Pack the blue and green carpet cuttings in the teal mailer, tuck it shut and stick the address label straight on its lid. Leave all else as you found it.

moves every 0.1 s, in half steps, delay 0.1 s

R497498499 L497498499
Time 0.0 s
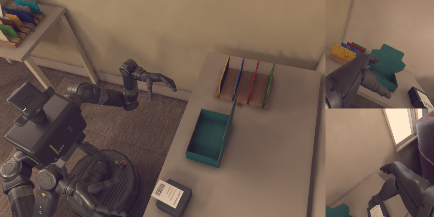C555 R438705308588542520527488405096t515488623i521606624m504606625r487607622l472604602e356743277 L466741432534535413407527475096t515512623i521394624m504394625r487393622l472396602e409808474

R496492500 L496492500
R494482501e512502514 L496482500e493484511
R493466504499500498500e519500521 L494468501499500498500e487468517
R493454504e518490527 L495456503e482456517
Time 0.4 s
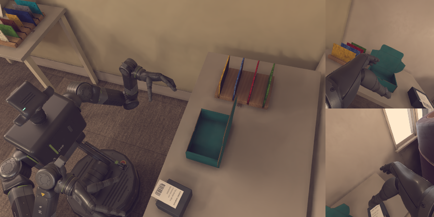C555 R438703308588542520528488405096t515488623i521606624m504606625r487607622l472604602e356743278 L466739431534535413407527475096t515512623i521394624m504394625r487393622l472396602e409807475

R494446501e516478528 L495446503e488448516
R496442500e514470529 L497440499e493440516
R499446498e509468525 L499444498e492442514
R499452498e505468520 L499450498e489448509
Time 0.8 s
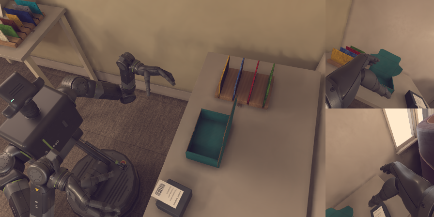C555 R437692309589542520528488405096t515488623i521606624m504606625r487607622l472604602e360739284 L466728432534534412407528475096t515512623i521394624m504394625r487393622l472396602e407796479

R499450498e505468520 L497450499e490450506
R499450498e504466519 L497450499e491450505
R497454499e503468517 L497454499e489452504
R497458499e502470515 L499458498e489454504
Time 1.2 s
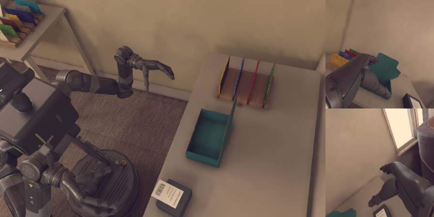C555 R438683309589542520528488405096t515488623i521606624m504606625r487607622l472604602e361732288 L466719432534534412407528475096t515512623i521394624m504394625r487393622l472396602e405786480

R499456498e503470517 L499456498e491454505
R499456498e505468518 L499456498e494454506
R499458498e505470518 L497456499e494456506
R499460498e505472518 L497458499e493456504
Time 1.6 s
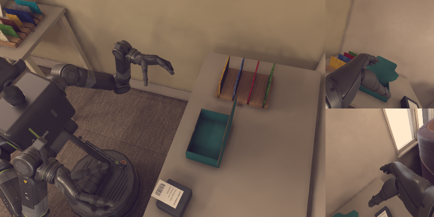C555 R438674309589542520527488405096t515488623i521606624m504606625r487607622l472604602e362726291 L466711432534535412407528475096t515512623i521394624m504394625r487393622l472396602e403777481

R499460498e505472518 L499458498e493456504
R499460498e509472520 L499458498e494454506
R499458498e513474523 L499458498e495454507
R498462497e514478524 L497462499e492458507
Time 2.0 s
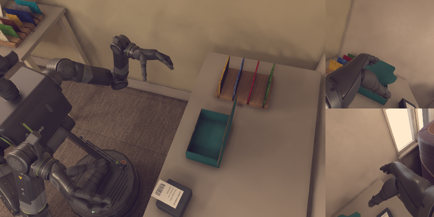C555 R438667309589542520527488405096t515488623i521606624m504606625r487607622l472604602e363720295 L466702432534535412407528475096t515512623i521394624m504394625r487393622l472396602e402768482

R499474498e512486525 L497472499e484466504
R497486499e512500525 L497484499e486480503
Re510504517
hold
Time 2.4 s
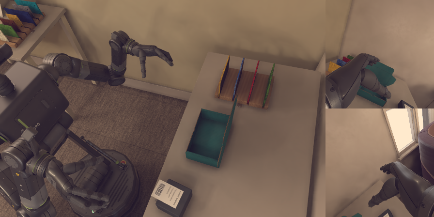C555 R438662309588542520527488405096t515488623i521606624m504606625r487607622l472604602e365717300 L466698432534535412407528475096t515512623i521394624m504394625r487393622l472396602e400761483

hold
R496496498
hold
B501501500
B505507502
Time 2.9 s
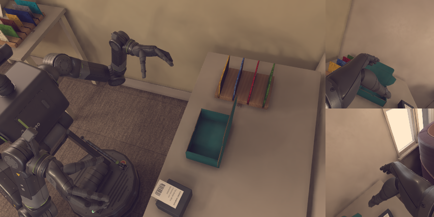C555 R438663308588542520527488405096t515488623i521606624m504606625r487607622l472604602e366718300 L466698432534534412407528475096t515512623i521394624m504394625r487393622l472396602e400761483

B511517504
L504500502501500502500 B517528507
B523537510
B528545512
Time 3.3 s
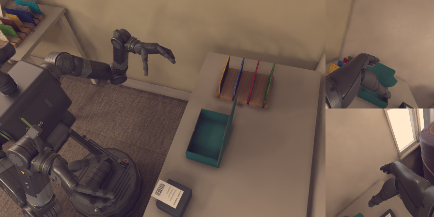C555 R443662312589541521528488405096t515488623i521606624m504606625r487607622l472604602e373718304 L470697435535535413408528474096t515512623i521394624m504394625r487393622l472396602e405761488

R508500507501500502500 B532551513
B535555514
B536559515
B536559516
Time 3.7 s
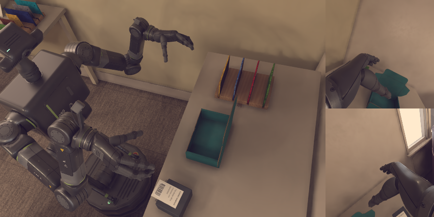C555 R469663330587542525532489406096t515488623i521606624m504606625r487607622l472604602e397718318 L491698454538535414408527471096t515512623i521394624m504394625r487393622l472396602e423761503

B535557515
B534554514
R494496497 B531549512
B527542511
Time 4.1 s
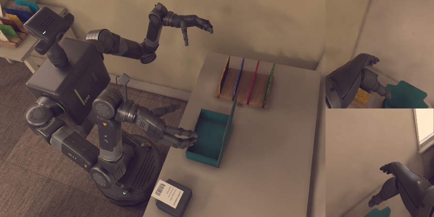C555 R496663351586542528536489407096t515488623i521606624m504606625r487607622l472604602e425718336 L513698476541535416410527467096t515512623i521394624m504394625r487393622l472396602e442761522

B522534509
B515525507
B509515504
hold
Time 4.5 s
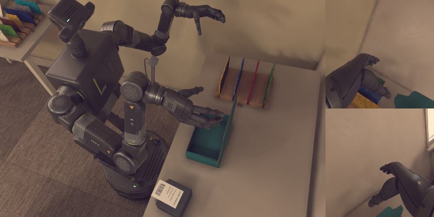C555 R513663364585542531538489408096t515488623i521606624m504606625r487607622l472604602e441718347 L527698490543535417410527465096t515512623i521394624m504394625r487393622l472396602e454761534

hold
hold
hold
hold
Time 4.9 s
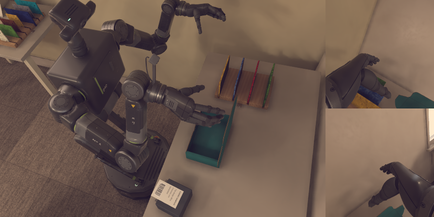C555 R513662364585542531539489408096t515488623i521606624m504606625r487607622l472604602e443718348 L526698490544535417411528464096t515512623i521394624m504394625r487393622l472396602e455761535

hold
hold
hold
hold
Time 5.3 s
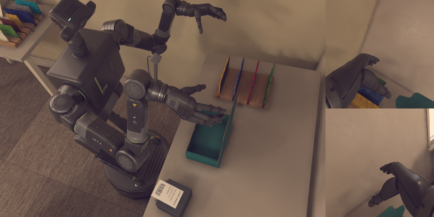C555 R514662366585542531539489409096t515488623i521606624m504606625r487607622l472604602e443718349 L527698491544535417411527464096t515512623i521394624m504394625r487393622l472396602e455761535

L496496498
R497498499
Li501500500m501500500r500516501l500505502
L497498499i502500500r500543492l502529507
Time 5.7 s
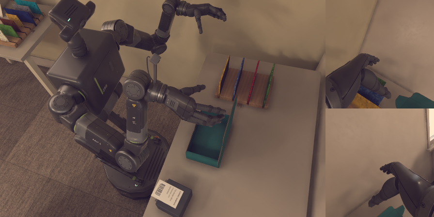C555 R514662365585542531539489408096t515488623i521606624m504606625r487607622l472604602e443718349 L527698491544535417411527464096t515512623i521394624m504394625r487393622l472396602e455761535

Lm502500500r502563465l506558492
Li502500500r503550448l507560464
Lr503524456l505535455
Lr501504478l501508466
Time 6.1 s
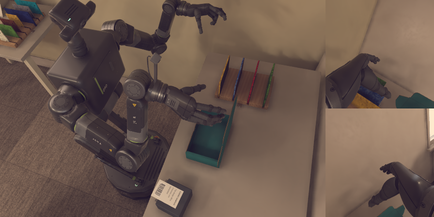C555 R514662365585542531539489408096t515488623i521606624m504606625r487607622l472604602e443718349 L527698491544535417411527464096t515512623i523395624m506394625r489456591l477452596e455761535

Ll500499488
Lr500500496l501500494
hold
Ri501500500m501500500r500484501l500495502 Ll500500498
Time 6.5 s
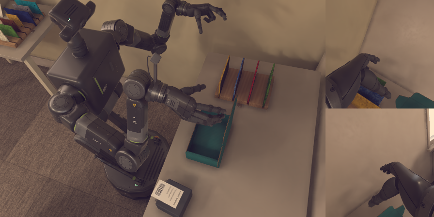C555 R514662365585542531539489408096t515488623i521606624m504606625r487607622l472604602e443718349 L527698491544535417411527464096t515512623i524395624m506394625r490460569l479461563e455761535

Ri502500500r500456492l502471507 Ll500500499
Rm502500500r502437465l506442492
Ri502500500r503451448l507440464
Rr503476456l505465455
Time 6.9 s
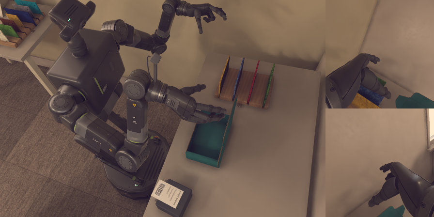C555 R514662365585542531539489408096t515488623i523605624m505606625r488563613l474575609e443718349 L527698491544535417411527464096t515512623i524395624m506394625r490460566l479461560e455761535

Rr501496478l501491465
Rl500500488
R496500498t500501500i500496501m500498500r500501496l500500494 Lt500498500i500504501m500502500
R494510494494496501500t500505501i500492501m500495500 L502504496506502499500t500493501i500510501m500507500
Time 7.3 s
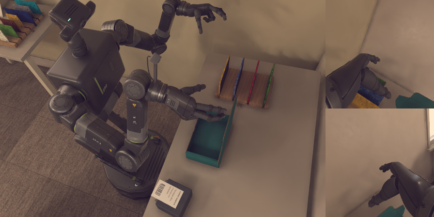C555 R514662365585542531539489408096t515488623i524605624m506606625r490540570l478539563e443718349 L527698491544535417411527464096t515512623i524395624m506394625r490460566l479461560e455761535

R490526487488492502500 L509512492513504499500t500489501i500514501m500512500
R487552477475484505500t500508501i500495500m500495500 L523526487525506500500t500485501i500512500m500512500
R482576469464478509500t500507501i500495500m500495500 L535538480537510500500t500487500i500511500m500512500
R480594461456474511500t500506500i500495500m500495500 L543548475546512499500t500488500i500511500m500512500
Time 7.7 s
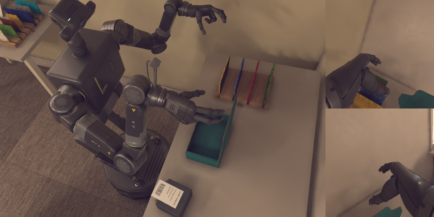C555 R513668364583547532544482412091t515493624i524597625m506601625r490540567l478539560e440722345 L529701490542542420410530469080t515501624i524408626m506405625r490460566l479461560e455760536

R477600460453472511500t500505500i500495500m500495500 L545554474550514499500t500487500i500512500m500512500
R478600462453470511500t500504500i500495500m500495500e405556446 L546556476550512499500t500493500i500504500m500511500
R479600463453470511500t500505500i500495500m500495500e400544449 L546556476549512497500t500496500i500504500m500505500
R479600463453470511500t500505500i500495500m500495500 L548556475551512496500t500497500m500504500
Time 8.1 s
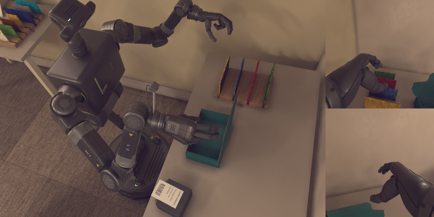C555 R509688356573562529561461431077t515501624i524591625m506595625r490540567l478539560e423735335 L539713486535566434408537488052t515487624i524421626m506419625r490460566l479461560e458753542

R477600464453470511500i500495500m500495500 L547556473552514498500t500495500i500505500r500499499l500500499
R477600464453472511500t500505500i500495500m500495500 L547556473550514499500t500501500i500501500m500501500l500500499
R480602465453472511500t500505500i500495500m500495500 L549558472550514499500t500499500l501500500
R480602465453472511500i500495500m500495500 L547560473547512498500l500500501
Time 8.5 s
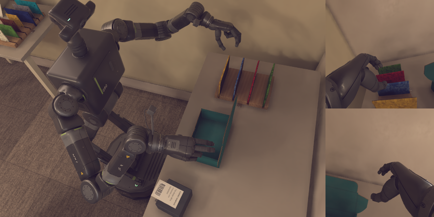C555 R505709349563575520576448461066t515506624i524585625m506589625r490540567l478539560e403741327 L549726482531585458408538511045t515483624i524424626m506422625r490460566l479461559e465745543

R480602465453470511500t500504500i500495500m500495500 L545562474546512497500t500499500r500500501
R478600466454470512500t500504500i500495500m500495500 L538570478537510497500
R479596468456472511500t500504500i500495500m500495500 L531578482527506499500
R482576476463478507500t500504500i500495500m500495500 L521572488513504499500
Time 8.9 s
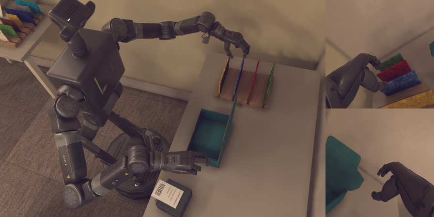C555 R501730341554584506584447494055t515511624i524579625m506583625r490540567l478539560e388740322 L558739478529594484410533530046t515484624i524423626m506422625r490459566l479461560e472742538

R487556485473484506500t500504500i500495500m500495500 L511556496
R492526493486492503500t500504500i500495500m500495500 L504530500
R496508498t500504500i500495500m500495500
Rt500504500i500495500m501495500
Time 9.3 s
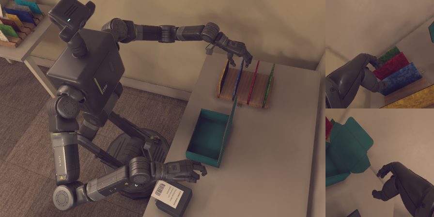C555 R498743337550587495586451515044t515515624i524573625m506577625r490540567l478539560e381738320 L561751476529595489411531534046t515484624i524423626m506422625r490459566l479461560e471745536

Rt500504500i500495500m501495500
Rt500504500i500495500m500495500
Rt500505500i500495500m500495500
Rt500505500i500495500m500495500
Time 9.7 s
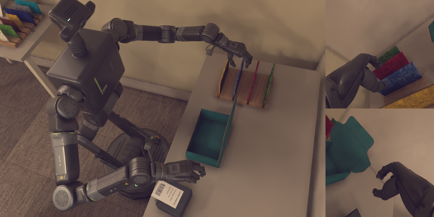C555 R498743337550587495586451515034t515520624i524567625m507571625r490540567l478539560e381738320 L561752476529595489411531533046t515484624i524423626m506422625r490459566l479461560e471746536

R497496502t500505500i500495500m500495500 L497494502
Rt500505500i500495500m500495500
Rt500505500i500494500m500495500
Rt500505500i500494500m500495500
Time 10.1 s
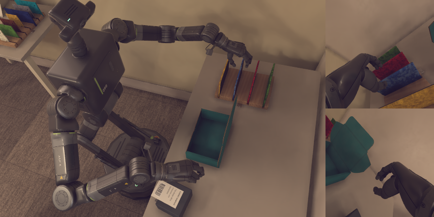C555 R498742337550587495586451515022t515525625i524561626m506565625r490540567l478539560e381738320 L561751476529595489411531533046t515484624i524423626m506422625r490459566l479461560e471745536

Rt500505500i500494500m500495500
Rt500505500i500494500m500495500
Rt500505500i500495500m500495500
Rt500505500m500495500
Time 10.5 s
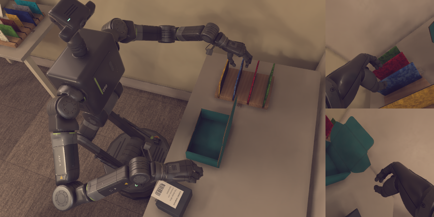C555 R498742337550587495586451515010t515531625i524554626m506559625r490540567l478539560e381738320 L561751476529595489411531533046t515484624i524423626m506422625r490459566l479461560e471745536

Rt500505500m500495500
Rt499505500m500495500 L498502501t500495500i500506500m500505500
Rt499505500 L497510499
Rt500506500 L495524496i500506500m500505500
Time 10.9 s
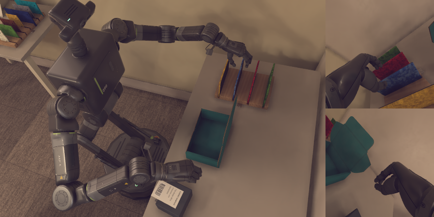C555 R498742337550587495586451515000t515537625i524550626m506553626r490540567l478539560e381738320 L561751476529595489411531533045t515483624i524424626m506423625r490459566l479461560e471746536

Rt500504499i499498499m500497499r500500499 L495540491t500496500i500506500m500505500
Rt501513495i498494497m499493496r500500498l501501498 L494550490t500496500i500506500m500505500
Rt502516494i498492497m499492496r500500497l501501497 L496552489501500502500t500496500i500506500m500505500
Rt502513495i499494498m499494497r500500497 L495542491t500496500i500506500m500505500
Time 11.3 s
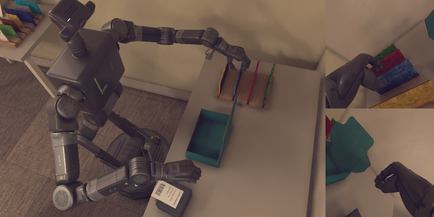C555 R498742337550587495586451515000t515541624i523550625m506550625r490540566l478539559e381738320 L561758475529595489411531533031t515477624i524432626m506430625r490459566l479461560e469749535

Rt501503499i500498499m500499499r500500497l501501497 L496526493t500496500i500506500m500505500
Rt500502499i499499499r500500497 L496512498t500495500i500506500m500505500
Rm500499499r500500497l500500498 Lt500495500i500506500m500505500
Rr500501498l500500498 Lt500495500i500506500m500505500
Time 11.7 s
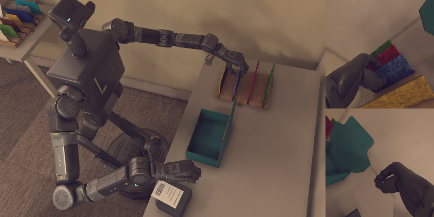C555 R498742337550587495586451515000t515542624i524550625m506550625r490540562l479540555e381738320 L560765473528595489411530534020t515473625i524439626m506436625r490459566l479461560e467751534

Rl500500499 Lt500495500i500507500m500505500
Lt500495500i500507500m500505500
Rr499500500l500500501 Lt499495500m500505500
Lt499500500m500505500
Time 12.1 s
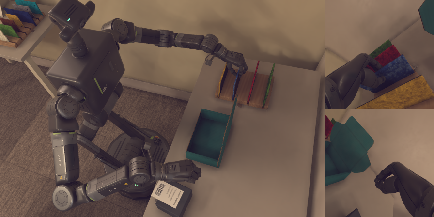C555 R498742337550587495586451515000t515541624i523550625m506550625r491541560l479540554e381738320 L560765473528595489411530534008t516467625i524446626m506442626r490459566l479461560e467751534

Li499502499m500505500
Lt500494498i499505498m500501499
R498496501 Lt501486497i498507498m500502498r500500498l500500498
L499490503t502478493i498508497m500504496r500500497l501500497
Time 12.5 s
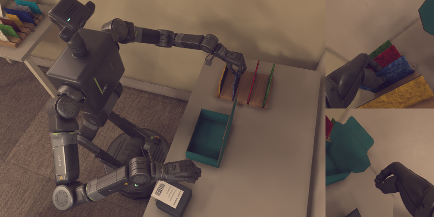C555 R498742337550587495586451515000t515541624i523550625m506550625r490541560l478540555e381738320 L560765473528595489411530534006t515469625i524449626m506447625r490459566l479461560e467751534

L499476503t503476492i498508497m500506497
R498498501 L500454500t502479493i497510496r500500497l501499497
L498432501i497511496r500500497
L498410501l500500498
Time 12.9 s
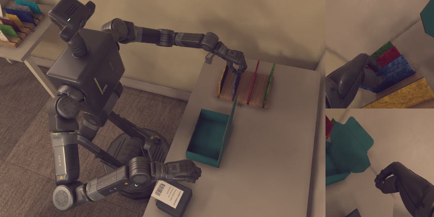C555 R498742337550587495586451515000t515541624i523550625m506550625r490541560l478540555e381738320 L560761474528595489411530533003t515466625i525448626m506448624r490460563l479461557e468750534

L496396500r500500497l500500498
L494390497
L488394491499500498500t503480493i497508497r499500497l500499498
L475412477500500496500
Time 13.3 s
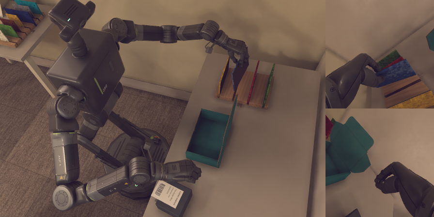C555 R498742337550587495586451515000t515541624i523550625m506550625r490541560l478540555e381738320 L560743473528595489411530533002t514466625i525450626m506447624r491460560l479460554e474743533

L457446453499500494500m499507496r500499497l500499498
L440474431498500492500
L430496418496500493500
L425504409495500491500t504480493r499499499l500499499
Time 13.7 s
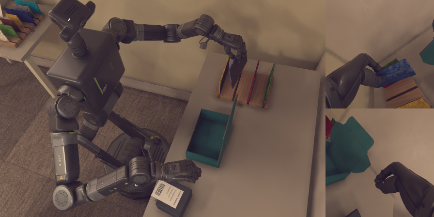C555 R498742337550587495586451515000t515541624i523550625m506550625r490541560l478540555e381738320 L553731465532594488412534533002t514466625i525450626m506447624r490459557l478459552e478741529

L423508406497500490500
L422508407497500490500
L423508408497500490500
L427510408497500490500
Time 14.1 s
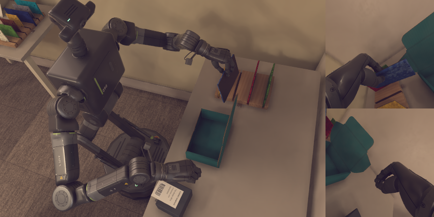C555 R498742337550587495586451515000t515541624i523550625m506550625r490541560l478540555e381738320 L539732446538591486414541532002t514466625i525450626m506447624r490458556l478458551e478747519

L434516404497500490500
L441520400495500491500e494526425
L448526396494502490500e489524424
L455528397496502489500e486522423
